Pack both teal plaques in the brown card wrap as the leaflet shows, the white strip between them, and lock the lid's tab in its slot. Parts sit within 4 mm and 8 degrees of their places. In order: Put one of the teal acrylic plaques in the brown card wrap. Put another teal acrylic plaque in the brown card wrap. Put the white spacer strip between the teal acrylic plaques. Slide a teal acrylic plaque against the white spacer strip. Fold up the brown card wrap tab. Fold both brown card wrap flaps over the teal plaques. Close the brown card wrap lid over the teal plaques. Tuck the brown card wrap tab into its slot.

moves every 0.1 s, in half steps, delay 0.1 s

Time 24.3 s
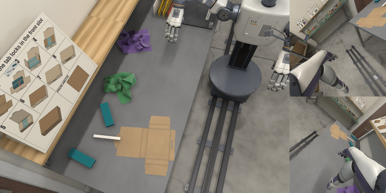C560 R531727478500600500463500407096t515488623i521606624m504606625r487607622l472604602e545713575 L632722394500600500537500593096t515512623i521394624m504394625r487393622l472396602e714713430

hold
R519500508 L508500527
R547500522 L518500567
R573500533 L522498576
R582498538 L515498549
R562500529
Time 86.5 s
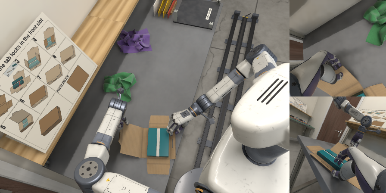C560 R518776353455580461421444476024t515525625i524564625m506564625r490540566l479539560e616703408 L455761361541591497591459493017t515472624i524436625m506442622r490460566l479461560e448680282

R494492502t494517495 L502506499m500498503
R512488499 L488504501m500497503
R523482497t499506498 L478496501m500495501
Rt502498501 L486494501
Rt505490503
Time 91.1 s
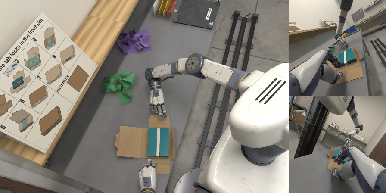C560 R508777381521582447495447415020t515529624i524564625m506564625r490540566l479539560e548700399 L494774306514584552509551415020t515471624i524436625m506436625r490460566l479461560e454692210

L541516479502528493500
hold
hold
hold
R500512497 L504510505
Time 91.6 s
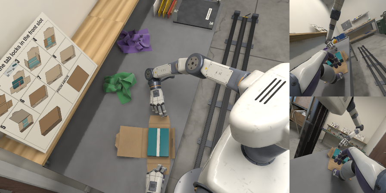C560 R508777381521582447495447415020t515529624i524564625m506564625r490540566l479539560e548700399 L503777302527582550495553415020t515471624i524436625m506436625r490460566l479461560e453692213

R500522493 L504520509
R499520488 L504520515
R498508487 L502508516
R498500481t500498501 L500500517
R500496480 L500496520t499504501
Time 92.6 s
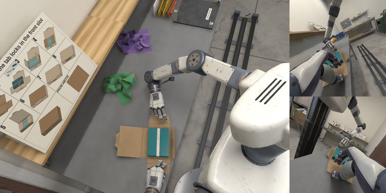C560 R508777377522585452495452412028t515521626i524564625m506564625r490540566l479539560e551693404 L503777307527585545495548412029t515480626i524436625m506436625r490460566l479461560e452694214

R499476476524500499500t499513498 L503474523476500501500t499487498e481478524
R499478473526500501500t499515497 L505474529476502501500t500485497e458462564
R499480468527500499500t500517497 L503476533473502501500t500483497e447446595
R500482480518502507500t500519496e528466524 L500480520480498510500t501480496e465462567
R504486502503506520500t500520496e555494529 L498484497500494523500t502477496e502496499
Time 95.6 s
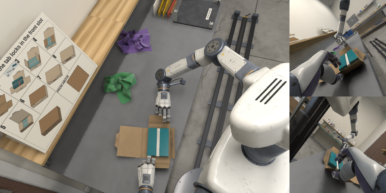C560 R510770370492583444499444417036t515520624i524571625m506571625r490540566l479539560e571693413 L489771313503582557495557418027t515475625i524433625m506433625r490460566l479461560e456695208

R503470455512502519500t501494500i500505500m500505500 L501470544490500500500t500503499i500497500m500496500
R504480449516502521500 L503478548490500500500
R503486445518502524500t501496500i500505500m500505500 L504484552488500501500t500502499i500497500m500497500
R503492445518504524500 L504490552486500501500m500498500
R505498446518506524500t500496500i500505500m500505500e524482509 L505494549483500500500t500501500i500497500m500498500
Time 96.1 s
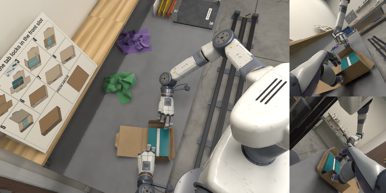C560 R510766360478586455505455411050t515512624i524578625m506578625r490540566l479539560e578687417 L490766323503586551495551414036t515480624i524429625m506429625r490460566l479461560e454695213

R504504452519506526500t500497500m500504500e520488507 L503502543481500502500m500498500
R506510455519506526500t500495500i500506500m500506500 L502508539481500502500t501501500i500498500m500498500
R504516459521508527500m500504500 L502514536481500502500t501500500
R505518464519508526500t500494500i500505500m500505500 L501514532481500502500
R503520468518508524500 L501516524483500500500
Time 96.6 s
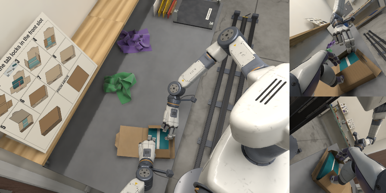C560 R510768349456586473507473404065t515505624i524586625m506585625r490540566l479539560e584685418 L491767333502593536494536407040t515482624i524426625m506426626r490460566l479461560e445691235

R503520470517508520500t500494499i500505500m500505500 L500518520486498501500
R502520476516510518500 L501520514488498501500t500499501
R501520479513508518500t501495500i500505500m500505500 L500520513491500502500
R501522482512508516500 L499518508e499500526
R498520484510508513500t502496500i500504500m500504500 L500516507e501504514
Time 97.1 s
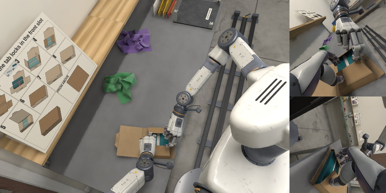C560 R510772344442581487504487401080t513497624i524592625m506592625r490540566l479539560e584687418 L491772336501596527494527404039t515480625i524426625m506426626r490460566l479461560e443689245

R496518485512508509500 Le502506506
R497514490512508506500t503500500 L500506503
R496508495508506501500t503501501
R499504498t504503501
Rt504504501
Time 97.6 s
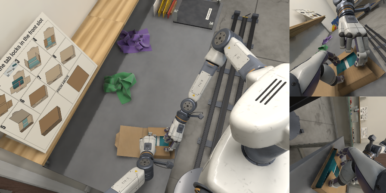C560 R510775342438579497499495400085t514494624i524594625m506595625r490540566l479539560e577685417 L491773336501596527494527404040t515481625i524426625m506426626r490460566l479461560e443689246

R500502500t504505501 Lt500499499
hold
Rt505506501
L498488497496498498500
Rt505507501 L496466491489498498500
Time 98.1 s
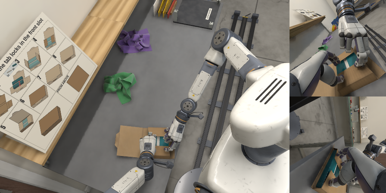C560 R510775342438579497499495400083t514497624i524595625m506595625r490540566l479539560e577685417 L491773336502596527494527404039t515480624i524426625m506426626r490460566l479461560e443689246

L485458486483490498500t500501500
Rt504505501 L468470484480480497500
L454488482479472496500e492462499
L444494482480466493500e494472489
Rt503503501i500500501 L441498482480464493500e496474495
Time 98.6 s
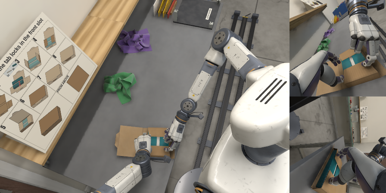C560 R510775342438579496499495400079t516500625i524595625m506595625r490540566l479539560e577685417 L483767332502599512511512401040t515481624i524426625m506426626r490460566l479461560e440678247

L440498483480464493500e496476495
Rt502502501 L442500483480464493500e498486491
L442500483480464493500
Rt500502500m500498500 L442498483482464493500
Rt499508500i500497500m500495500r500500498l500500498 L440498483481464494500
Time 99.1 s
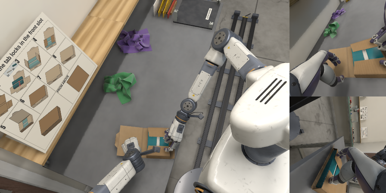C560 R510775342438579496499495400079t516501625i523595626m506594625r490540566l479539560e578685417 L470767327506600498540495408040t515481624i524426625m506426626r490460566l479461560e440673245

Rt500515500i500494500m500492499r500500497 L440500483480464493500
Rt501516500i500492501m500493500r500500497l501500497 L440502483480464493500
Rt501506500i500495500m500498500r500500497 L440506487481464492500e500496503
Rt501497500i501499500m500503501r500500497l501501497 L444510492480466490500e500504507
Rt500492500i501502499m500505500r500500497 L445518497480466487500e500504520
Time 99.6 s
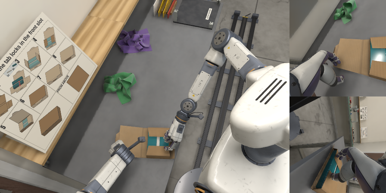C560 R510775342439579496499494400059t515514625i523589626m506588625r490540562l479539556e578685417 L456767323516598485564478426040t515481624i524426625m506426626r490460566l479461560e439671246

Rt500491500i501503500m500504500r500500497l500500498 L445524504481468484500e500500533
Rt501492500i500503500m500503500r500501498l500501499 L447532510481468482500
Rt501494500i500503500m500502500r500501500 L448536517481470482500
Rt501495500m500502500r500501502l500500501 L462530513486476485500
Ri501502500l500499502 L480518507
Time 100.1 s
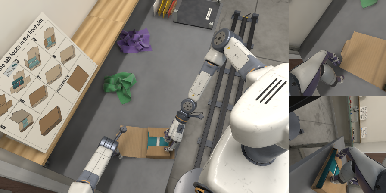C560 R510775342439579496499494400072t514505625i523592626m506593625r490541560l479541554e578685417 L445774325532592477575460447040t515481624i524426625m506426626r490460566l479461560e440672253

Rt501497499r500500502l500499503 L494504502
Rr500500502 L500500500500500500500
Rt502501500i501500500m500499500
Rt502500500l501500500
Rt502499500m500501500
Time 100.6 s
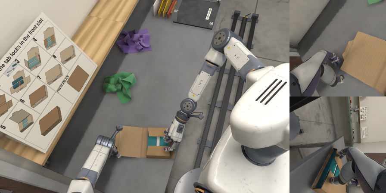C560 R510775342438579496499494400075t514503625i523593626m506593625r490541563l479540557e578685417 L444775325535591477576458450040t515481624i524426625m506426626r490460566l479461560e440673255

Ri500501500m500501500
hold
Rt502498500m500501500r500499501l500500501
R500500500500502500500t502492500i500506499m500506500r500500502l500500502
Rt502493500m500502500
R500500500t502489499i501507500m500508500r500500502l500500502
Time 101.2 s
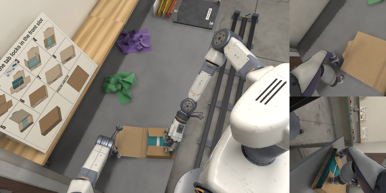C560 R510775342438579497499494400080t514500625i523595626m506596625r490540564l479540558e578685417 L444775325535591477576458450040t515481624i524426625m506426626r490460566l479461560e440673255

Rt502491498i501505500
R500500500498500501500t503492498i501506499
hold
Rt503498499i501503499
hold
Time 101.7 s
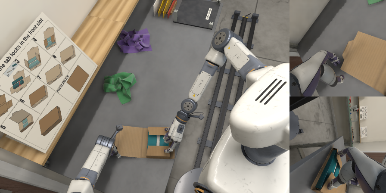C560 R510774342438578497498494400096t514487623i523605625m506603625r490540566l479540559e578685417 L444775325535591477576458450040t515481624i524426625m506426626r490460566l479461560e440673255

Rt503501500
Ri501500500
Rt504502501i501499501
Rt504503501i501498501
Rt504504501
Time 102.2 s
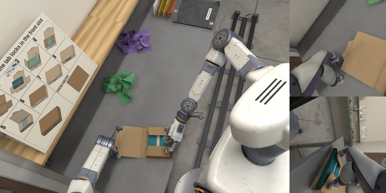C560 R510774342438578496498494400096t515488622i524606624m506603625r490540566l479540560e578686417 L444775325535591477576458450040t515481624i524426625m506426626r490460566l479461560e440673255

Rt503503500i501500500m500501500
R502506499t502503501 L508506504500502500500
R502508499502502499500t503501500i501501500m500503500 L516510505t500501501i500499500m500499500
R500510497t502501500i500501499 L529510505500502500500
R499508496t503501500 L531504504t500501500
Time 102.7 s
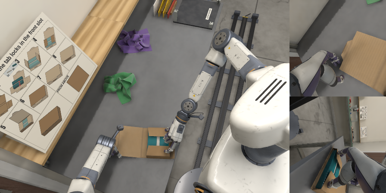C560 R510775342438578497497495400096t515491623i524605625m507605626r490540566l479540560e577685417 L446776326535591477575458449041t515481624i524426625m506425626r490460566l479461560e440674256

R500508497t505501500i500503499 L524502502
R499506498t504502501
hold
Rt505502501i501503499
Ri502502499
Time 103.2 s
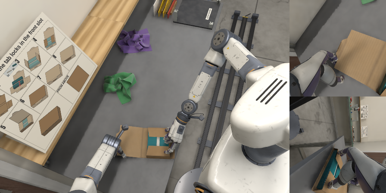C560 R510775341438578498497495400096t515490623i523606624m507606626r490540566l479540560e577685417 L450776326535591477575458449042t515482624i524425625m506425626r490460566l479461560e440675257

Rt505502500 L498500501
hold
L497500502
Rt505501500
hold
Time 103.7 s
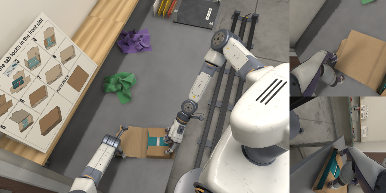C560 R510775342438578498497495400096t515490622i524605624m507606626r490540566l479540560e576685417 L450776326535591476575458449042t515482624i524425625m506425626r490460566l479461560e440675257

hold
Rt504502501
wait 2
Ri502504499
Rt504502500
R500500500
R500496500497498500500
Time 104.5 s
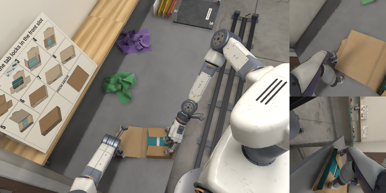C560 R510775341438578498497495400096t515490622i524607624m507606626r490540566l479540560e576685417 L450776326535591477575458449042t515482624i524425625m506425626r490460566l479461560e440675257

R502492499
R502492499497498500500i501500500
R502494499497498500500i501499501
Ri500498501
Ri500497501
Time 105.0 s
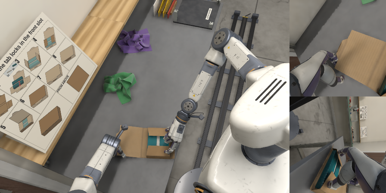C560 R510774341438579496498494400096t517491622i525609623m507606626r490540566l479540560e578685417 L450776326535591476575458449042t515482624i524425625m506425626r490460566l479461560e440675257

hold
Ri500498501
Rt501501500i499498501
hold
Rt500501500
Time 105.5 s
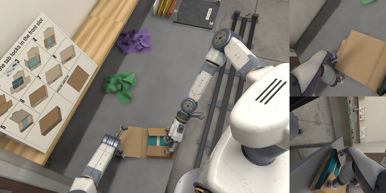C560 R510774341438579496498493400096t517491622i524607624m507606626r490540566l479540560e578685417 L450776326535591477575458449042t515482624i524425625m506425626r490460566l479461560e440675257

Ri500498501
R508500501t500503501i500495502m500497500 L494498499t500499500
R531496501498498497500t500503501 L479494499
R552494503496498495500t499505503i500493502m500495500 L471486495501504502500t500498500i499501500m500502500
R559490505498498494500t499504502 L483472490505510506500t500494500i499504500m500504499r500500498l500500499e496476481
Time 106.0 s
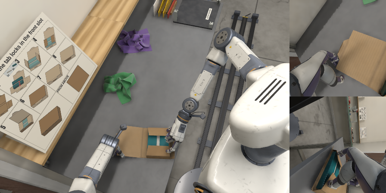C560 R513773342439579495499493400094t516493623i523601626m506604625r490540566l479540560e580685418 L447776326535591476575458449041t515481624i524425625m506425626r490460566l479461560e440675256

R549488508498500491500t499504502i500499499m500501500 L508458487510516513500t500498500i500501500m500501500r500501500l500499500
R529482515500500487500t499501500i500503498 L528444484515524516500t500492499i500504499m500504499r500500499l500500499
R513478520501502484500t499501500i500501499m500499500 L542444483516528518500t500501500i500501500m500501500r500500501l500500501
R501474522502502486500t500512501i500502499m500491500r500500499l500500499 L549450485516532515500m500500501
R500474523501502484500t500503500i501502498m500493500r499500500l500499500 L554466489514534512500t500503501m500499501
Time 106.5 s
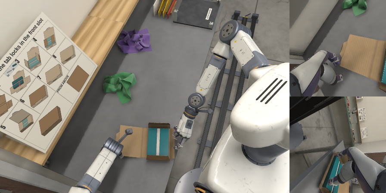C560 R522769345446584495498492400085t515498625i523593628m506602625r490540566l479540559e585677420 L451765323521596481569472433032t515476624i523429625m506429625r490460566l478461559e439668248

R498474524502500483500i501499498m500496500 L556478495513536508500
R498474524502500483500t500498499m500495500r500500501 L562490499512538506500e500498487
R497476522504502485500i500494499 L563496500511540504500t500499500
R494480522502502486500t500506500i500496500m500494500 L561498501511538504500i500501500m500501500
R493482520502502486500t500509500m500496500r500500499l500501499 L561500501510538503500
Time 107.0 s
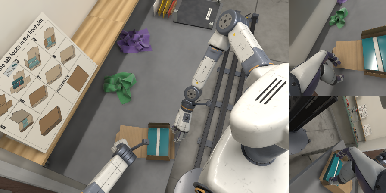C560 R522763351458591497496494400072t515503625i524589626m506591625r490540566l479539560e578662420 L466761323509599487544485412034t515478625i523429625m506428626r490460566l478461560e439667242

R490486520502502486500t500500499m500498500r499500500l500501500 L561500501511538502500t500499500
R488488517502500486500t500502500i500498500m500495500r499500500 L561500501512540503500
R482492516502500489500t500503500i500491500m500495500r500500501 L561500501512538503500t500499500i500501500m500501500
R480496513502500489500m500495500 L561500501511538504500e500510507
R478500511503502490500t500509500i500492500m500495500 L562498503511538504500t500499500m500501500e498502514
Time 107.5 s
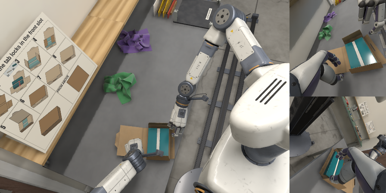C560 R519761355467594498495496400058t515509625i524581626m506584626r490540566l478540560e572656419 L480761323503600494515494401032t515477625i523430625m506430626r490460566l478461560e440671242

R477500513503502490500t500503500m500495500 L561498501511540504500e498504511
R478500511502500489500t500503500i500495500m500495500 L556500501510534503500e500510510
R477498513502500489500t500503500m500495500 L533500500506520501500
R478500511502500489500i500495500m500495500
R478500511503502490500t500504500m500495500
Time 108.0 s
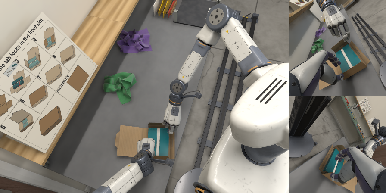C560 R515761357475597500494498400046t515515625i524574626m506577626r490540566l478540560e567653417 L490760324500600500493500400031t515476625i523430625m506430626r490460566l478461560e440672245

R477500513503502490500t500505500i500496500m500494500
R478498511503500490500t500505500m500495500e482498493
R480498510501500492500t500505500m500496500
R489500506t500504499i500497499m500498499r500500499
Rt500503500i500499500m500499500
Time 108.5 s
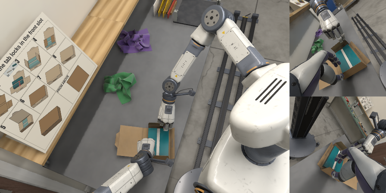C560 R510761360483598501493500400032t515523625i524569626m506569625r490540566l478540560e561652415 L490760324500600500493500400031t515476625i523430625m506430626r490460566l478461560e440672245

hold
Ri500501500
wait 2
R499508488 L502510509
R497516480 L503518518
R499520478 L503522518
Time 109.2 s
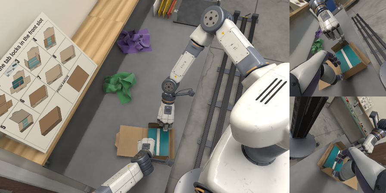C560 R510762358483598501493500400030t516524625i524569626m506569626r490540566l478540560e559653414 L490762325500600500493500400031t515476625i523430625m506430626r490460566l478461560e440673246

R499518488 L501518512
R498516494504500499500 L499516506497500500500
R501516494507502500500 L499516506493500500500
R500516493510502500500 L500518507490500500500
R500516493510502500500r500500501e475492487 L500516507490500500500
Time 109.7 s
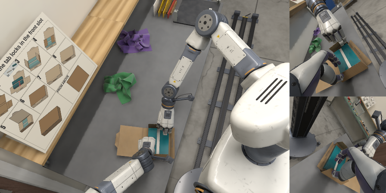C560 R510766356483598505492504400030t515524625i524569626m506569626r490540566l478540560e554654412 L490766327500600496493496400031t515476625i523430625m506430626r490460566l478461560e440675251

R499510496e483494490 L499510506494500502500
Re491498494
L502500499498500501500
hold
L500500500
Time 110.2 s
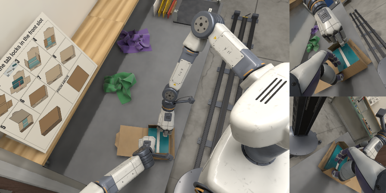C560 R510767356483598508492507401030t515524625i524569626m506569626r490540566l478540560e552653410 L490767327499600493493493400031t515476625i523430625m506430626r490460566l478461560e440674254

hold
R498502504502500499500t500505499i500498499m500498499r500500499e500502500 L498500497497500500500t500497499i500501500m500502499
R496502511508502497500t500509498i500496499m500496499r500500498l501500498e500498500 L499502488493500500500t500492498i500503499m500504498r500500498l501500498
R494502519510502497500t500512497i499494499m500494498r500500497e495496496 L500502483490500500500t500488497i500505499m500506498r500500497l501500497e499496498
R493502523512502496500t501512497i499494499m500495498r500500497l501500497e494492495 L500502480488500501500t501488497i500506499m500506498r500500497e499498496
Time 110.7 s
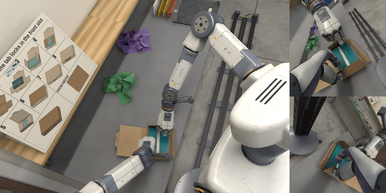C560 R509768358484598511491510401018t516532623i524565625m506565624r490540565l479540558e552653410 L490768326499599489493489401020t515469623i523433625m506434624r490460564l479461558e440673255

R494502522512502496500t500506498i500497499m500497499r500500497e492492493 L499502478488500501500t500501502i500502501m500502502r500500502l500500501e500500493
R493502520514502495500t499495502i501499501m500499502r500500503l500499502e491494494 L499504478488500501500t499504503i500501501m500501502l500500502e499498498
R495502516t499494502i500502501m500502501r500500503 L500504483490500500500t499507502i500498501m500498501r500500502e499500496
R497502510506500498500t499495502i500500501m500500501r500500503 Lt500495499i500503499m500503499r500500499
Rt500501500m500499500 Lt500499500i500502500m500501500r499500500
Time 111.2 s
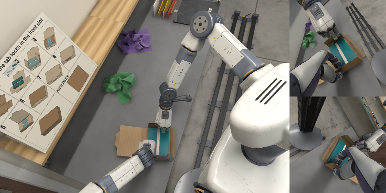C560 R508768362487597519491518402015t515533623i523563625m506563625r490540566l479539559e550652409 L490768321499598482493482402019t515470624i523435625m506436625r490460566l479461559e440673254

Rt500499501m500499501 Lr500500501
Rt500503500i500499500m500499500 Lt500497500i500503500m500504500r500500501
Rt500502500i500496500m500496500 Lt500496500i500505500m500505500
Rt500504500m500495500 Lt500496500m500505500
Ri500496500 Lt500496500i500504500m500505500
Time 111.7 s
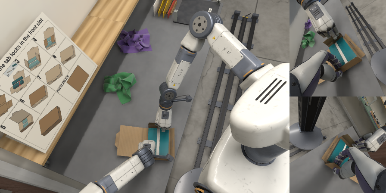C560 R508768362488597520491519402009t515535624i524559625m506559625r490540566l479539559e550651409 L490768321499598481493481402007t515464624i523441625m506442625r490460566l479461559e440673254

Rt500503500i500496500m500495500 Lt500496500i500505500m500505500
Rt500503500i500496500m500495500 Lt500496500i500505500m500505500
Rt500503500i500495500m500495500 Lt500496500i500505500m500504500
Rt500503500i500495500m500495500 Lt500497499i500501499m500501499
Rt500499500i500498500m500499500 Lt501492497i499502499m500503498r500500498l500500499
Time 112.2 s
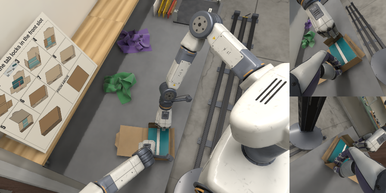C560 R508768362488597520491519402000t515538624i524553626m506553626r490540566l479539559e550651409 L490768321499598481493481402000t515461625i524447626m506447626r490460566l479461559e440673254

Rt500505498i499499499m500498498r500500499 Lt501486494i499504497m499505496r500500497l500500497
Rt501511496i499497498m499496497r500500497l501500498 Li499506498m499507497r500500497l501500497
Rt501514495i499495498m499494497 Lt501487495m499508496r500500497
Rt501512496i499495498r500500497l501500497 Li498507498r500500497l501499498
Rr500500497 Lr500500497l500500498
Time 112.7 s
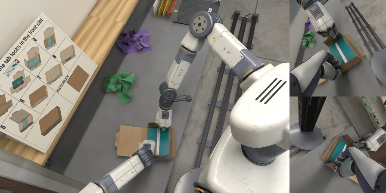C560 R508768362488597520491519402000t515540623i523552625m506553625r490540563l479539557e550651409 L490768321499598481493481402000t515459624i524447625m506447625r490460562l479460556e440673254

Ri499495498m500493497r500500497l501500497 Lr500500497l500500498
Rr500500497 Lm500507497r500500497l500500498
Rr500500497l500500498
Lr500499498l500499498
Rr500501498l500501498
hold
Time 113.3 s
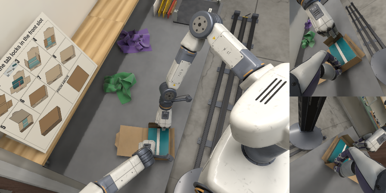C560 R508768362487597520491519402000t515540624i524552625m506552625r491540558l479539553e550651409 L490768321499598481493481402000t515459624i523447625m506447625r490460557l479459552e440673254

Lr499499499l500499499
Rr499501499l500501499
hold
Lr500498499
Rr500501499l500501499
L500500497498500501500
R500506503506502498500e496502498 L500504497493500500500
R501510504512502499500r500502499e490504493 L500510497488500501500e502500519
R501516504516502498500e483504490 L500516500484500502500e503510523
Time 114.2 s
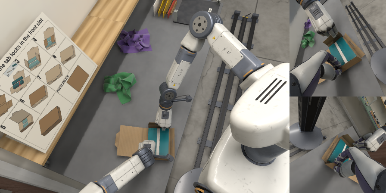C560 R508769363488597521491520402000t515540624i524552625m506552625r490542556l478541551e550651409 L490768321498598480493480402000t515459624i523447625m506447625r490457556l478459551e440673255

R500518503517502500500e480504487 L500518500483500500500e505514524
R500518500516502498500e476508485 L501518502483500500500
R500518497514502499500e476506485 L500518503486500501500
R500518497513502500500e480508487 L501518504488500501500
R499518496511502502500 L501518504488500501500
